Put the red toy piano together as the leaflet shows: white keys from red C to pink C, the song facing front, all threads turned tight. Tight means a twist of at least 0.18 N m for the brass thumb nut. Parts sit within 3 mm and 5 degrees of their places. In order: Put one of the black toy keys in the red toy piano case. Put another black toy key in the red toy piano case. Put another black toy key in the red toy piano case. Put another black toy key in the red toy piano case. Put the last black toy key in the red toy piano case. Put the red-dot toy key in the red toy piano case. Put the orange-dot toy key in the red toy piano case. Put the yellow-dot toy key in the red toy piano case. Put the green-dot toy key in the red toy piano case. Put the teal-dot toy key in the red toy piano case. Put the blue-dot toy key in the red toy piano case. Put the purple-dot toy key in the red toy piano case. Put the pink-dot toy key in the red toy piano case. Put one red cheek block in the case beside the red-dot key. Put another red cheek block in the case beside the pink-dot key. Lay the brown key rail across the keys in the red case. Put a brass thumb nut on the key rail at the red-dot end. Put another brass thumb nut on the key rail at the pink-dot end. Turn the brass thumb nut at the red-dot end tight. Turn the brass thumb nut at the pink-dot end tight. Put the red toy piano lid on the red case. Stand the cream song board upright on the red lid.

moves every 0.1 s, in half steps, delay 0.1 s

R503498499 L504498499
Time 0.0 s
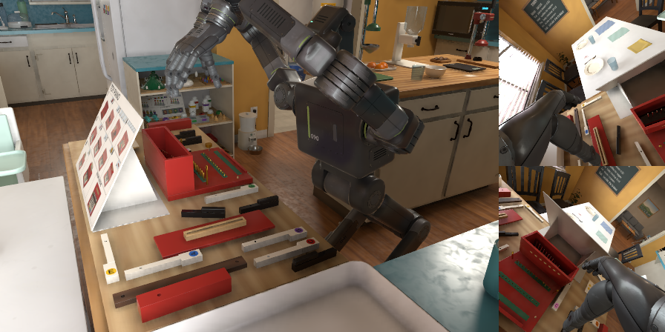C525 R453564558500600500418500442096t515488623i521606624m504606625r487607622l472604602e503537642 L470553468500600500582500558096t515512623i521394624m504394625r487393622l472396602e550544448

L503500499
R503500499e499494502 Le501496498
Re500486506 L503500499e503492497
Re499476508 Le506486494
Re499472508 Le507484492
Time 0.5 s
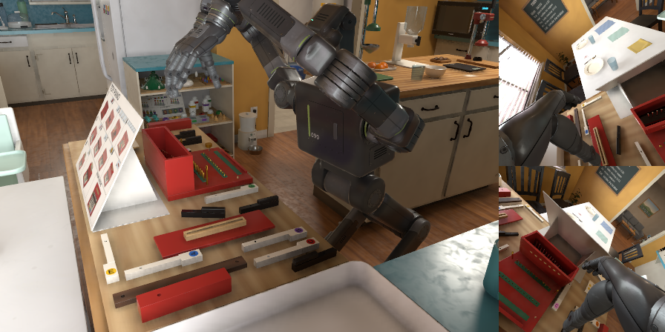C525 R453565558500600500418500442096t515488623i521606624m504606625r487607622l472604602e503536642 L470553468500600500582500558096t515512623i521394624m504394625r487393622l472396602e550543448

Re499468508 Le509480492
Re499466508 Le509478492
Re499464508 Le508478494
Re499466508 Le508480494
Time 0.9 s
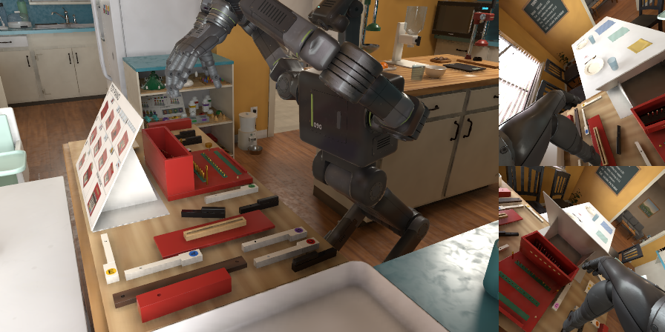C525 R453565558500600500418500442096t515488623i521606624m504606625r487607622l472604602e503530644 L470553468500600500582500558096t515512623i521394624m504394625r487393622l472396602e552539446

R504498499e500470506 Le508480494
Re498476506 L503496499e506484496
R503496499 Le505488498
R503496499
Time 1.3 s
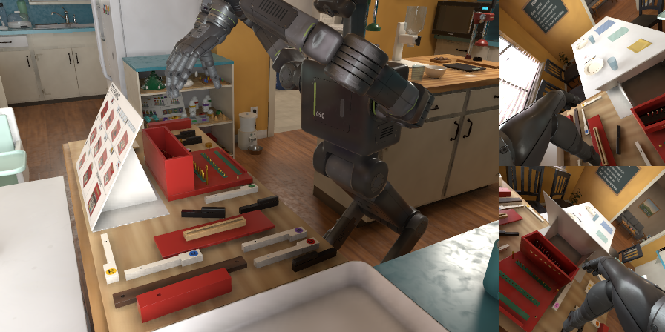C525 R454565558500600500418500442096t515488623i521606624m504606625r487607622l472604602e503523645 L470553468500600500582500558096t515512623i521394624m504394625r487393622l472396602e554535445

hold
hold
hold
hold
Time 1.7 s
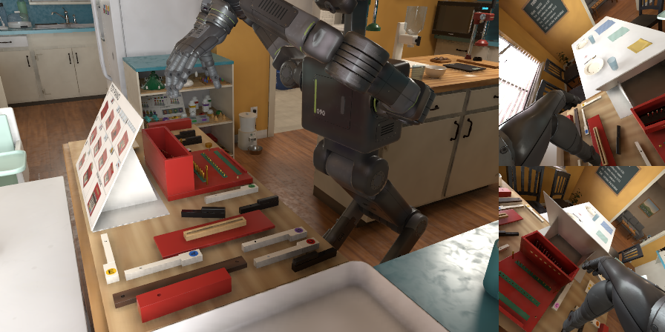C525 R453565558500600500418500442096t515488623i521606624m504606625r487607622l472604602e503522645 L470553468500600500582500558096t515512623i521394624m504394625r487393622l472396602e554534445

hold
L492498491508492503500
L481498483517484506500
L470500477522478510500
L467500474526476511500
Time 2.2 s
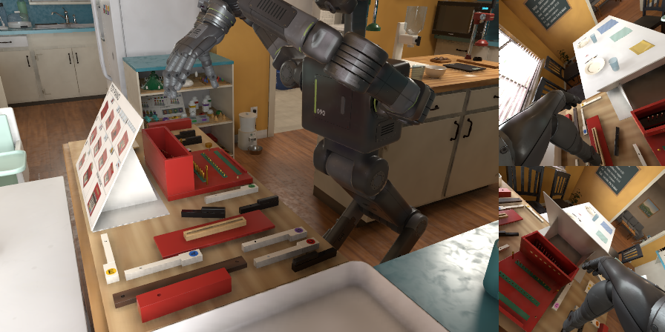C525 R454564558500600500418500442096t515488623i521606624m504606625r487607622l472604602e503522645 L468553467499600505579498562096t515512623i521394624m504394625r487393622l472396602e553535445

L467500474526474511500
L467498474528474512500
L467498474526474511500
L465500473528474510500
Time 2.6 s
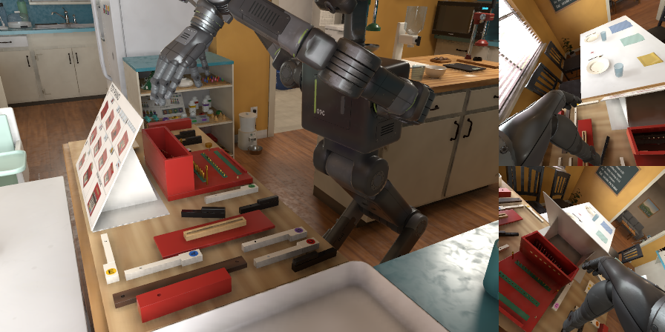C525 R453564558500600500418500442096t515488623i521606624m504606625r487607622l472604602e503522645 L460553462489597522567491574096t515512623i521394624m504394625r487393622l472396602e551538446

L467502474526474509500
L467500474526474511500
L466500476526474511500
L466500476528474512500
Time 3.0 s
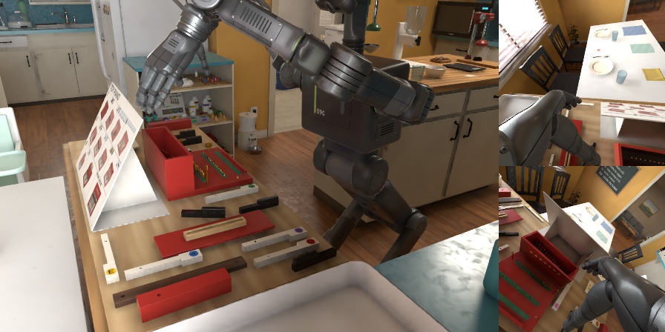C525 R453564558500600500418500442096t515488623i521606624m504606625r487607622l472604602e503522645 L452553458477590537554480582096t515512623i521394624m504394625r487393622l472396602e547540449

L468502476528474512500
L468500476526474511500
L472500478522476510500
L477500481521480507500
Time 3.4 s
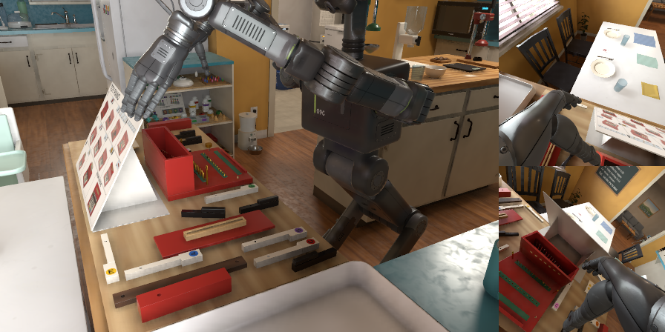C525 R453564558500600500418500442096t515488623i521606624m504606625r487607622l472604602e503522645 L444553453463580548540467585096t515512623i521394624m504394625r487393622l472396602e544542452

L487500487513488505500
hold
hold
hold
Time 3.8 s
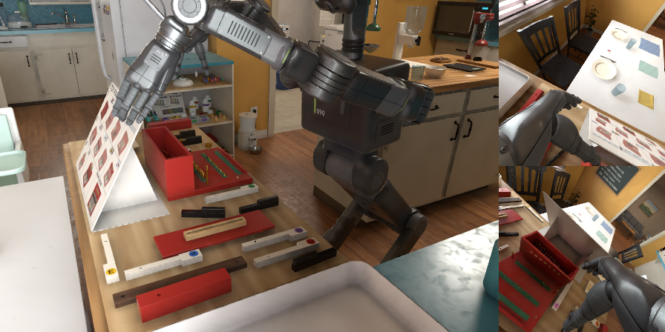C525 R453564558500600500418500442096t515488623i521606624m504606625r487607622l472604602e503522645 L440554451456573552533460585096t515512623i521394624m504394625r487393622l472396602e542542454

hold
hold
L504494499
L506494500
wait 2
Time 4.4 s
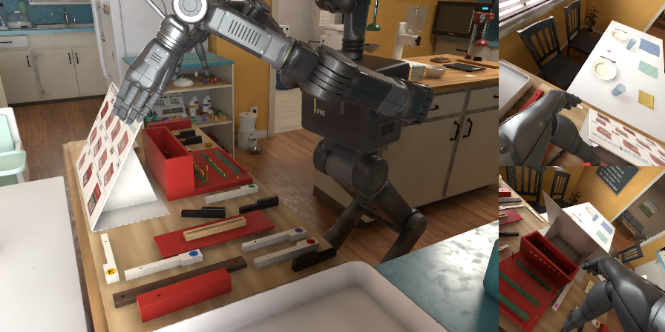C525 R453564558500600500418500442096t515488623i521606624m504606625r487607622l472604602e503522645 L440553451456573552533460585096t515512623i521394624m504394625r487393622l472396602e542542454

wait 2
Ri501500500r500494501l500499500
Ri502500500m501500500r500467498l502482507
Rm502500500r502439474l505451500
Rm502500500r502446453l507438474
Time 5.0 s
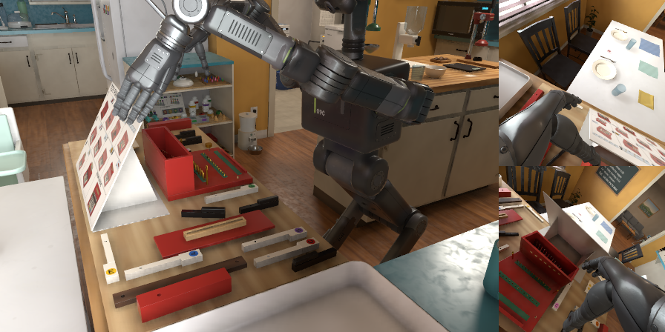C525 R453564558500600500418500442096t515488623i522605624m504606625r487595623l472599605e503522645 L440553451456573552533460585096t515512623i521394624m504394625r487393622l472396602e542542454

Ri501500500r504471452l505458454
Rr502493474l503487462
Rr500499492l501500483
Rr500500495l501500494
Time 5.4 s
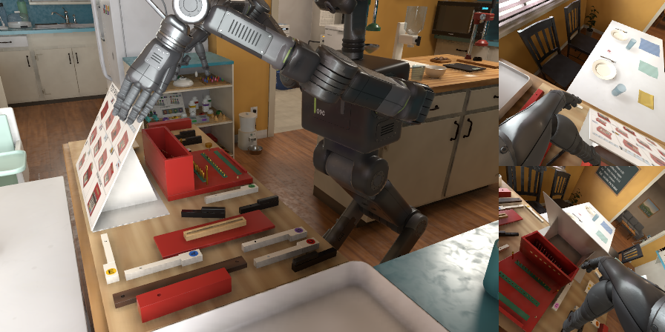C525 R453564558500600500418500442096t515488623i524605624m506606625r490540571l478539566e503522645 L440553451456573552533460585096t515512623i521394624m504394625r487393622l472396602e542542454

R502498501500494500500t500505501i500492501m500495500r500501496l500500496 L512498496498500499500
R502500505500480500500t500510501i500486501m500489500 L532498492492504497500
R502516513500466500500t500511501i500486500m500488500l500500499 L560498487487506494500
R500544523500454500500t500513500i500489500m500488500 L582498484480510489500
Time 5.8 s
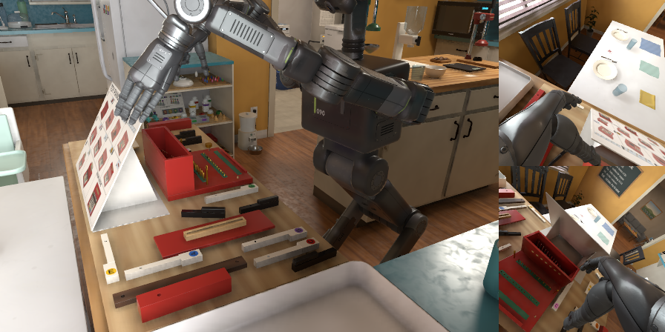C525 R453565558500600500422500438091t515493624i524597626m506601625r490540567l478539560e502524646 L443553450457575551534461586096t515512623i521394624m504394625r487393622l472396602e544542451

R498568531500448500500t500512500i500488500m500488500 L593502481479512488500
R497578535499450502500t500512500i500487500m500488500 L591504482479512488500
R497578535499454502500t500513500i500488500m500488500 L584508484481512487500
R497566527502460501500t500511500i500488500m500488500e451690494 L570506486485510488500
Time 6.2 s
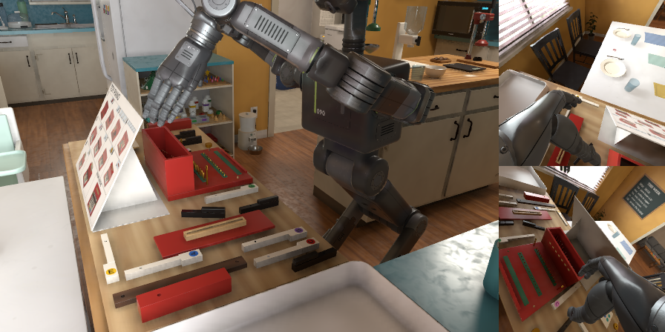C525 R452577564500600500446500416059t515508624i524580625m506585625r490540567l479539560e495547654 L460554446466584542537471588096t515512623i521394624m504394625r487393622l472396602e556543439

R497554522502466501500t500510500i500489500m500488500e459666471 L557506488488508492500
R497546522502472501500t500509500i500495500m500488500e482624473 L548506489489508494500
R498548525502476501500t500509500i500496500m500495500e498586480 L548510489490506492500
R496552530502470501500t500503500m500496500e511570491 L557510488488508492500
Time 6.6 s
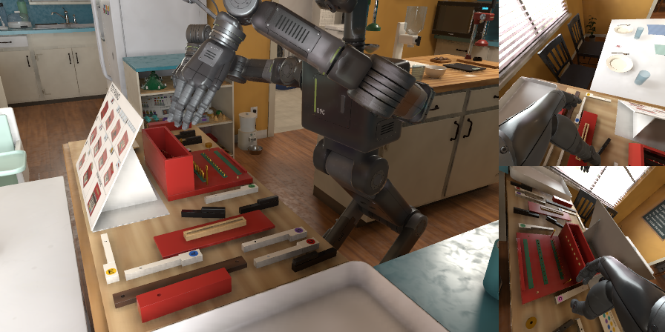C525 R451589569500600499469499405032t515521624i524567625m506570626r490540567l479539560e488581651 L472556444473590535541478588096t515512623i521394624m504394625r487393622l472396602e565543432

R492570542502458501500t500504500 L577516486482510490500
R488582553502446501500t500506499i500496499m500495499r500500499l500500499 L592524483479512488500
R485584556500442500500t500501500i500499500m500499500l501500500 L598530481479512487500
R483578556500440500500t500501500i500501500 L598532481479514487500
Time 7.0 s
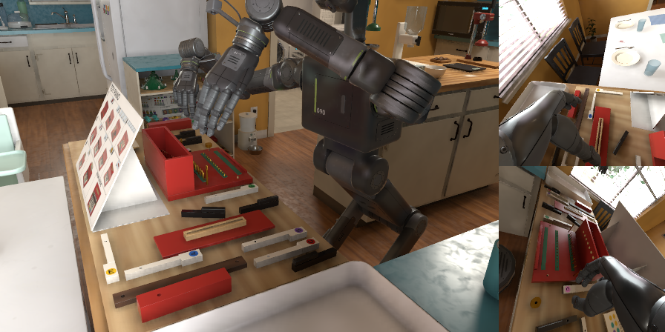C525 R449603577500600500496500400022t515528624i524565625m506565625r490540566l479539560e491596648 L486560441481595526545485588096t515512623i521394624m504394625r487393622l472396602e575545427

R484570552502440501500t500499500e504498506 L596536480477514486500
R488558542501448503500e498474512 L593540481477512486500
R490544530501460503500e496470511 L593542481479512487500
R494530517502474501500e496476507 L586538483481510487500
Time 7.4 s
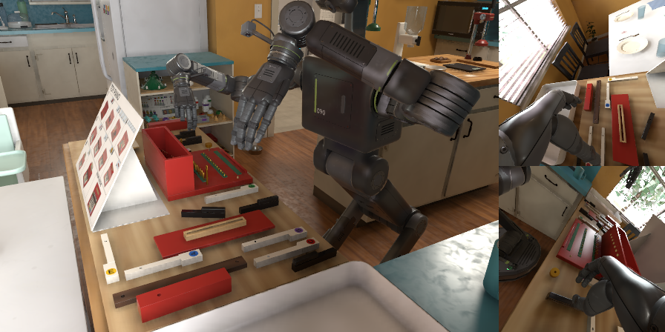C525 R446618587500600500535500406022t515529624i524565625m506565625r490540566l479539560e492598649 L505568437492599511552494585096t515512623i521394624m504394625r487393622l472396602e590548421

R500514506502488501500e497486503 L571532484484508490500
L548522489490506492500
L523510495
L507502498
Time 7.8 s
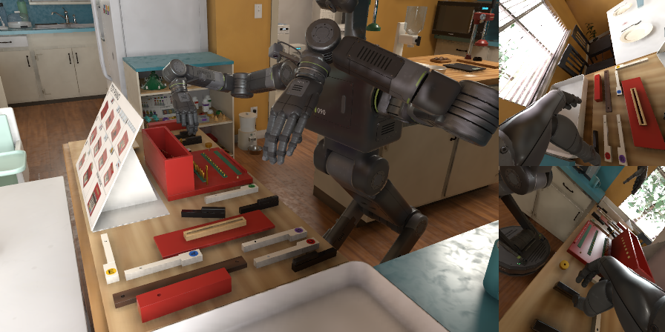C525 R445622590500600500546500411022t515528624i524565625m506565625r490540566l479539560e492595650 L520575433499600500557500582096t515512623i521394624m504394625r487393622l472396602e602551419

R500498500 L500498500500500500500
hold
hold
hold
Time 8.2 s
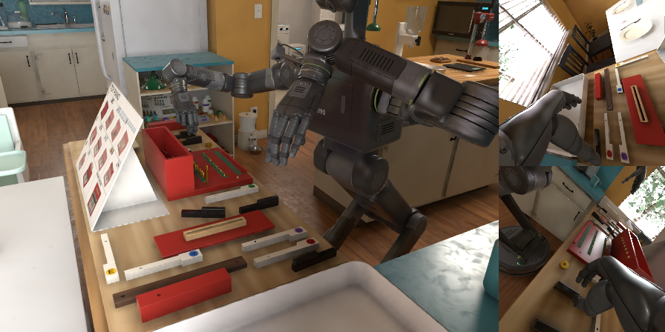C525 R445622590500600500545500411022t515528624i524565625m506565625r490540566l479539560e492595650 L521575433500600500557500582096t515512623i521394624m504394625r487393622l472396602e602552418

hold
hold
R501496496 L499500497
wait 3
R502512501
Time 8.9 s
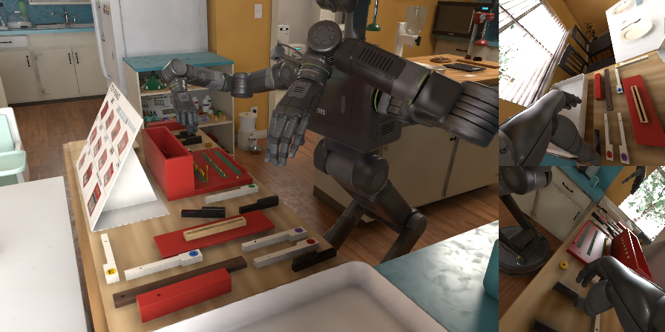C525 R445622590500600500545500411022t515528624i524565625m506565625r490540566l479539560e492594650 L520575433500600500557500582096t515512623i521394624m504394625r487393622l472396602e602552418

R501528503
R499536502498498499500
R500532500
R501518498500500500500
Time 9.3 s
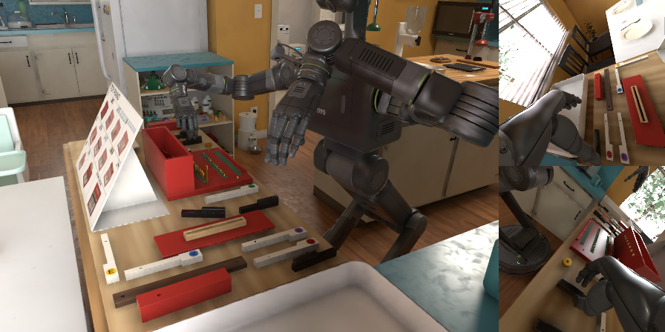C525 R445627590500600500546500411022t515528624i524565625m506565625r490540566l479539560e493597649 L520575433500600500557500582096t515512623i521394624m504394625r487393622l472396602e602552418

R503506499
hold
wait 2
Rt501509501i497492500m498492500
hold
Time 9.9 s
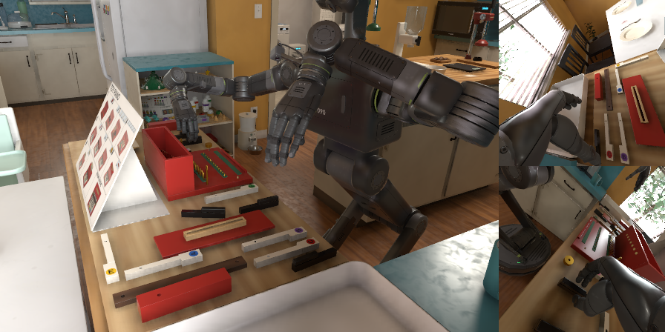C525 R445629590500600500546500411022t515528624i524565625m506565625r490540566l479539560e493598649 L520575433500600500557500582096t515512623i521394624m504394625r487393622l472396602e602552418

Ri498492500
Rt500505499m500497499
Rt500508498i500493499m500496499
Rt500510496i500491498m500495498
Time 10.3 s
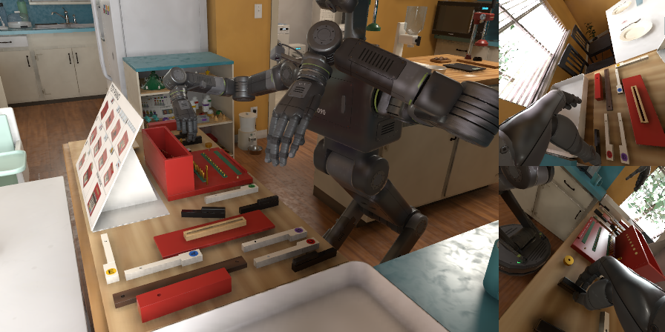C525 R445629590500600500546500411009t516534626i521559626m504559626r490540566l479539560e493598649 L520575433500600500557500582096t515512623i521394624m504394625r487393622l472396602e602552418

Rt500513495i500489497m500494498
Rt500516494i499488496m500493497
Rt500519493i499488495
Rt501522493i498490496
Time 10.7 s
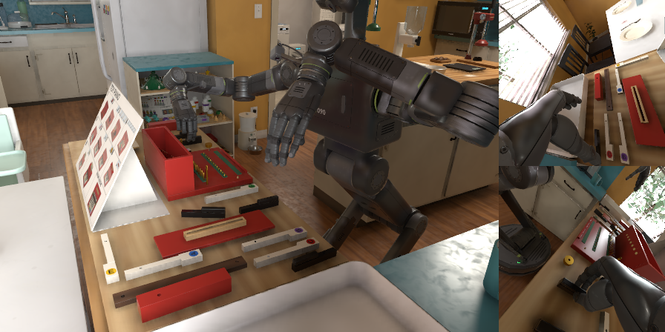C525 R445629590500600500546500411007t515534625i522556626m504557626r490540566l479539560e493598649 L520575433500600500557500582096t515512623i521394624m504394625r487393622l472396602e602552418

hold
hold
R504476495
R508450490
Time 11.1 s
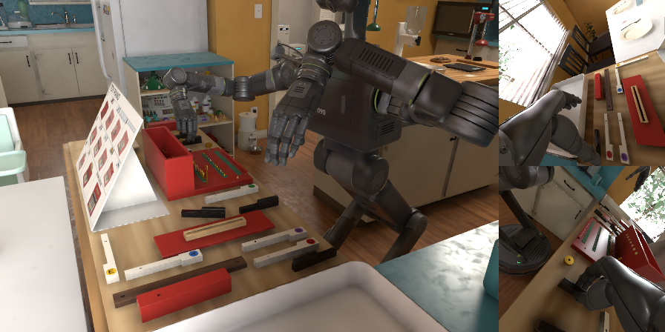C525 R445629590500600500546500411007t515536625i520557626m503558626r490540566l479539560e493598649 L520575433500600500557500582096t515512623i521394624m504394625r487393622l472396602e602552418

R518426472
R531414452
R541420430501500498500
R544432416501500496500
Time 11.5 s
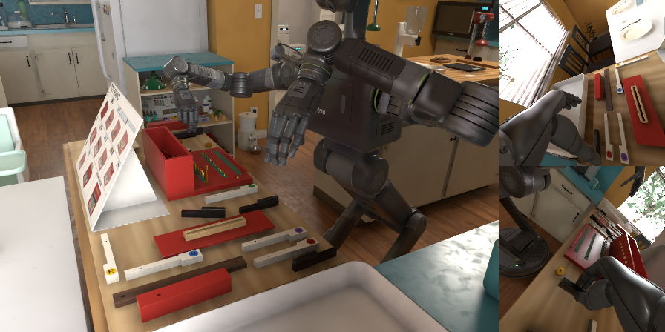C525 R448617585500600500546500411007t515536625i520558626m503558626r490540566l479539560e490593649 L520575433500600500557500582096t515512623i521394624m504394625r487393622l472396602e602552418

R543450405501500496500
R539462397
R534476389501500496500
R526490388
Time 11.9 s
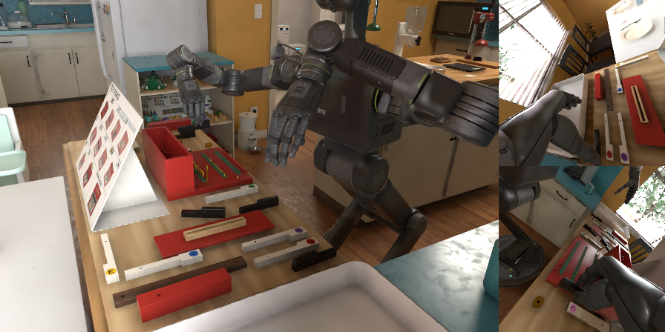C525 R456606567502600501546501411007t515536625i520558626m503558626r490540566l479539560e481591641 L520575433500600500557500582096t515512623i521394624m504394625r487393622l472396602e602552418

R515514395499500496500
R506536409499500497500
R501546441
R501544473
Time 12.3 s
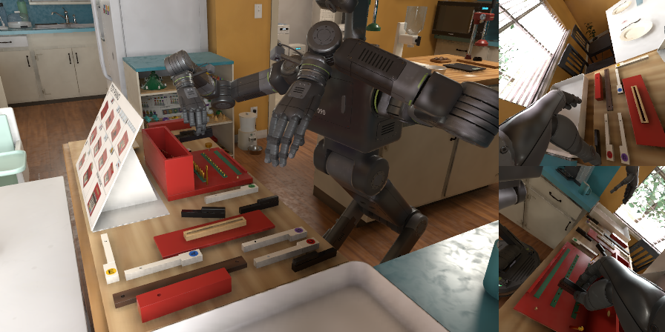C525 R460608546505600502546500411007t515536625i520558626m503558626r490540566l479539560e473599623 L520575433500600500557500582096t515512623i521394624m504394625r487393622l472396602e602552418

R500528494
hold
hold
hold
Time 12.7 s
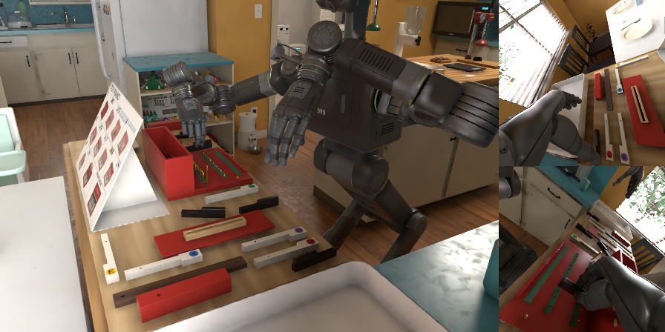C525 R460615542505600502546500411007t515536625i520558626m503558626r490540566l479539560e473602621 L520575433500600500557500582096t515512623i521394624m504394625r487393622l472396602e602552418

hold
hold
R503498503
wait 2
R502496501
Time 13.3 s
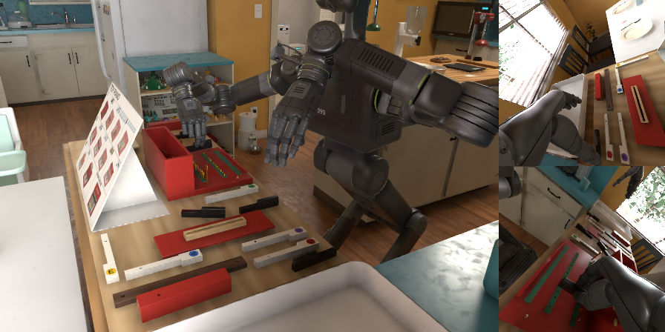C525 R460615542504600502546500411007t515536625i520558626m503558626r490540566l479539560e474602622 L520575433500600500557500582096t515512623i521394624m504394625r487393622l472396602e602552418

hold
hold
R501500504498498499500
R500502506496498499500
R500504506496498499500
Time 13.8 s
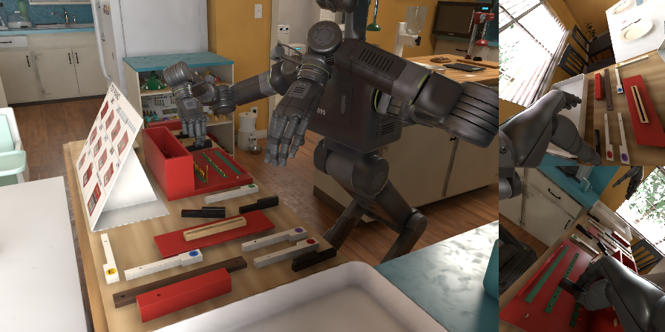C525 R460615543505600501547499412007t515536625i520558626m503558626r490540566l479539560e474602622 L520575433500600500557500582096t515512623i521394624m504394625r487393622l472396602e602552418

R501504504496498499500
R501504503
R500504500
R502504501
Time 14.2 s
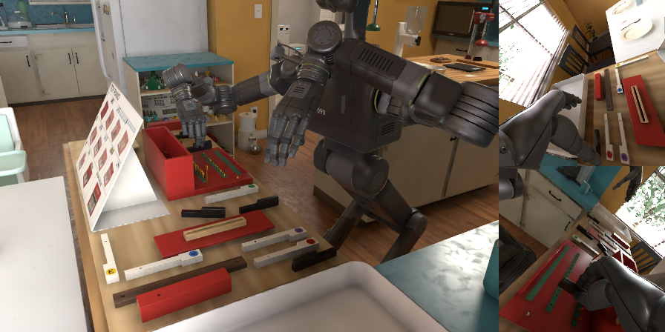C525 R459616543506600499548496412007t515536625i520558626m503558626r490540566l479539560e475603623 L520575433500600500557500582096t515512623i521394624m504394625r487393622l472396602e602552418

R502506501
R502508501
R502510501
R502512501
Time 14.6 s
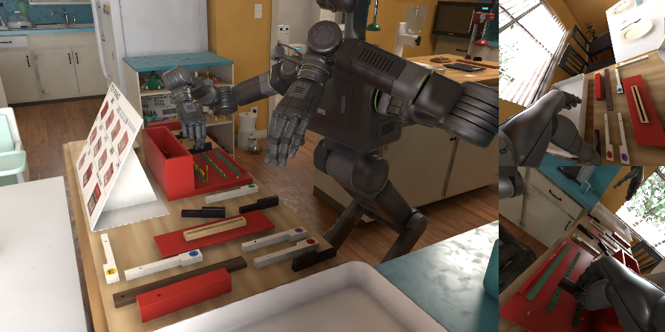C525 R459618543506600499548497412007t515536625i520558626m503558626r490540566l479539560e475603624 L520575433500600500557500582096t515512623i521394624m504394625r487393622l472396602e602552418

R502512501
R502514501
R502512501
R502512501
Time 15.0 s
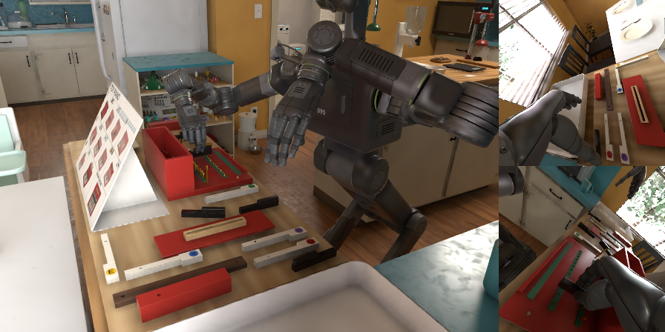C525 R459621543505600499548497412007t515536625i520558626m503558626r490540566l479539560e476604624 L520575433500600500557500582096t515512623i521394624m504394625r487393622l472396602e602552418

R502508501
R502506501
R502502501
hold
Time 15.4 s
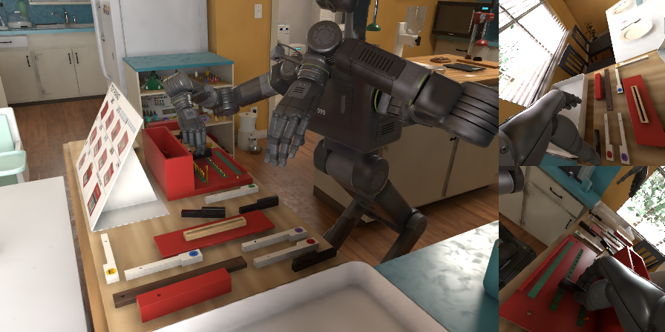C525 R459623543505600499548497412007t515536625i520558626m503558626r490540566l479539560e477605625 L520575433500600500557500582096t515512623i521394624m504394625r487393622l472396602e602552418

hold
R502498501
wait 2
Rt499501500i500499500m500499500
Rt500501500i500499500m500499500
Rt500499500i500501500m500501500
Rt500500499i500501499m500502499
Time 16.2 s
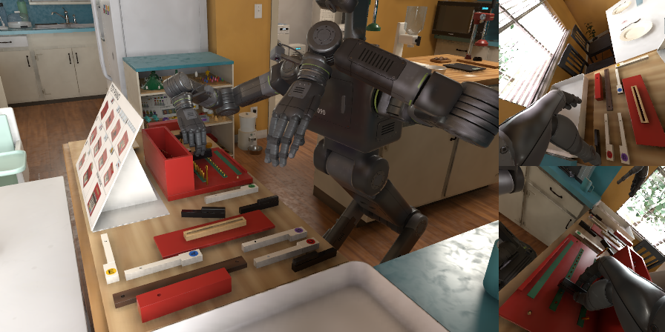C525 R459623543506600499548497412009t514534626i520558627m503558626r490540566l479539560e477605625 L520575433500600500557500582096t515512623i521394624m504394625r487393622l472396602e602552418

Rt500499499i499502499m500502499
Rt500498500i499503500m500503500
Rt500494500i501506500m501505500
Rt501496500i503504500m502503500
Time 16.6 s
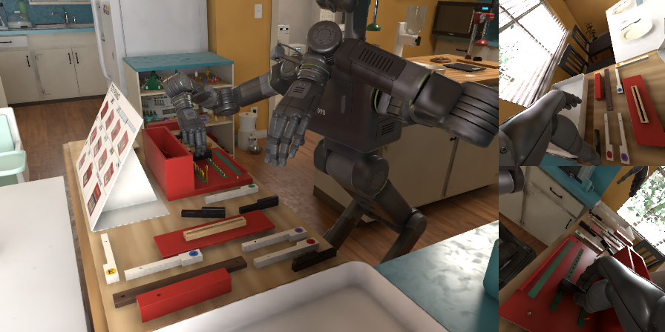C525 R459623543506600499548497412013t514533625i519561626m503561626r490540566l479539560e477605625 L520575433500600500557500582096t515512623i521394624m504394625r487393622l472396602e602552418

hold
Ri502500500m502500500
Rt500501500
hold
R500494500i501500500
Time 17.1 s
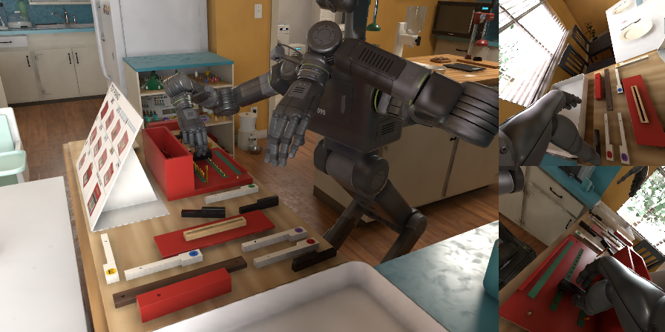C525 R459623543505600499548497412020t515529625i523564626m506564626r490540566l479539560e477605625 L520575433500600500557500582096t515512623i521394624m504394625r487393622l472396602e602552418

R502488501
R502476501
R502464501
R497466509499500502500
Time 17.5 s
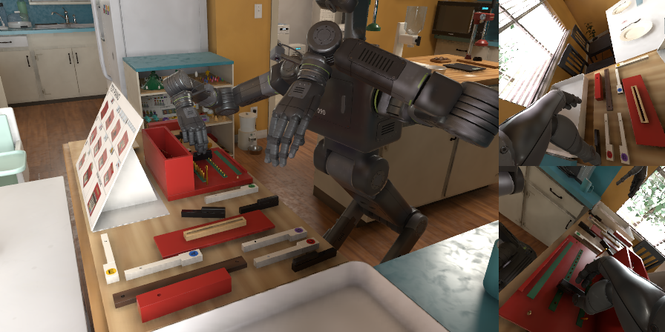C525 R459621543506600499548497412019t515530625i524564626m506564626r490540566l479539560e476604624 L520575433500600500557500582096t515512623i521394624m504394625r487393622l472396602e602552418

R492482529
R482498557
R474512582501502503500
R466516598
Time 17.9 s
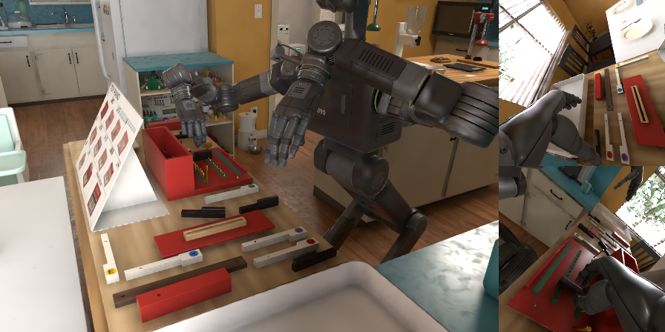C525 R457617549505600499548497412019t515530625i524564626m506564626r490540566l479539560e477601628 L520575433500600500557500582096t515512623i521394624m504394625r487393622l472396602e602552418

R464516604
R464512604501500503500
R464508604
R464504604501500503500
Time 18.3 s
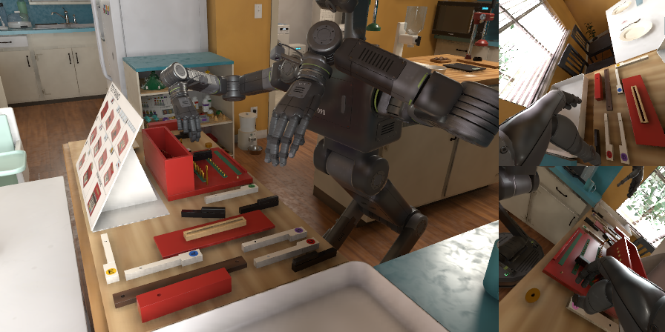C525 R450620569503600499547498412019t515530625i524564626m506564626r490540566l479539560e484594643 L520575433500600500557500582096t515512623i521394624m504394625r487393622l472396602e602552418

R464502606
R464498604501502503500
R466496605
R471498591503500503500
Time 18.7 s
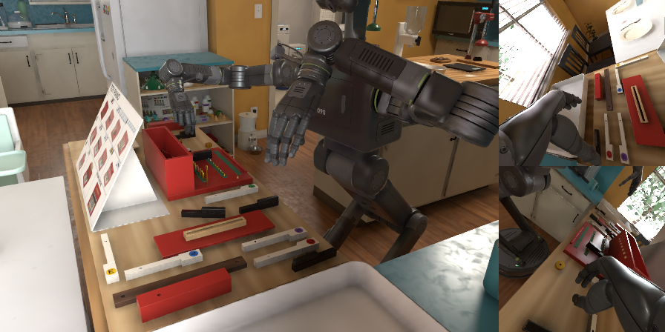C525 R442621590502600499546498411019t515530625i524564626m506564626r490540566l479539560e490586651 L520575433500600500557500582096t515512623i521394624m504394625r487393622l472396602e602552418

R478506571
R485508544
R494504517502502501500
R501498503
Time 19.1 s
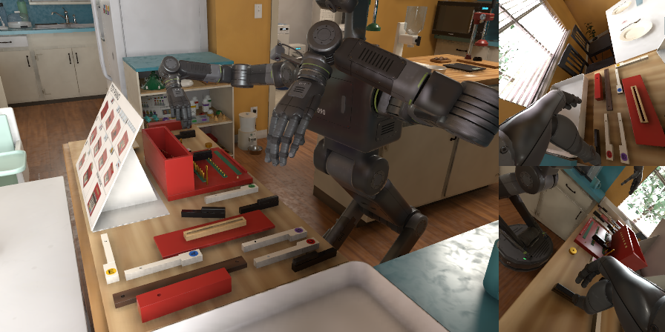C525 R437622606500600499546499411019t515530625i524564626m506564626r490540566l479539560e492586653 L520575433500600500557500582096t515512623i521394624m504394625r487393622l472396602e602552418

hold
hold
hold
hold
hold
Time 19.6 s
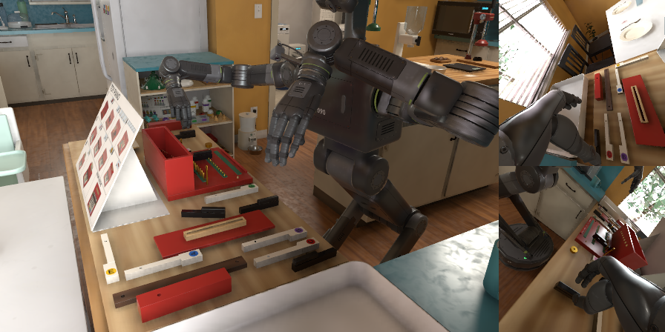C525 R437622606500600500545500411019t515530625i524564626m506564626r490540566l479539560e492586653 L520575433500600500557500582096t515512623i521394624m504394625r487393622l472396602e602552418

R501498496
R499498496
hold
hold
hold
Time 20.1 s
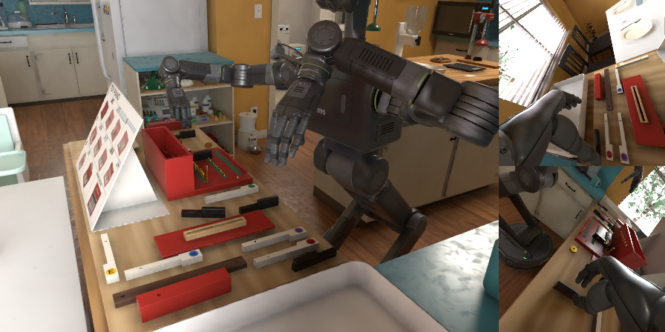C525 R437622606500600500545500411019t515530625i524564626m506564626r490540566l479539560e492586653 L520575433500600500557500582096t515512623i521394624m504394625r487393622l472396602e602552418

R502512501t500499500i500501500m500501500
R499526502500498500500
R499534502m500501500
R500530500
R501518498
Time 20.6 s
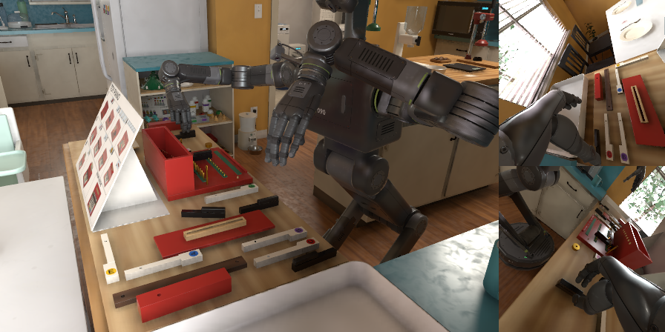C525 R436627606500600500546500411021t515529625i524565626m506565626r490540566l479539560e492587653 L520575433500600500557500582096t515512623i521394624m504394625r487393622l472396602e602552418

hold
hold
R503496499
hold
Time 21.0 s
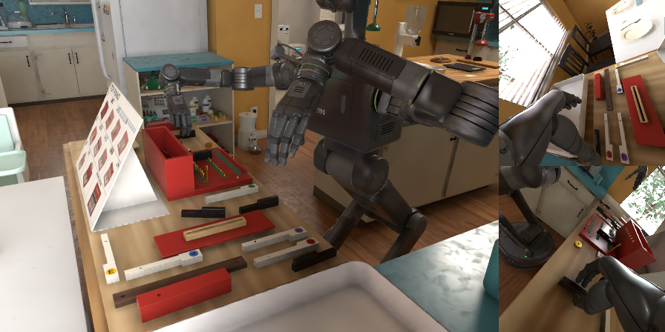C525 R436629606500600500546500411021t515529625i524565626m506565626r490540566l479539560e492588652 L520575433500600500557500582096t515512623i521394624m504394625r487393622l472396602e602552418

hold
Rt501509500i497491500m498492500
hold
Ri498492499
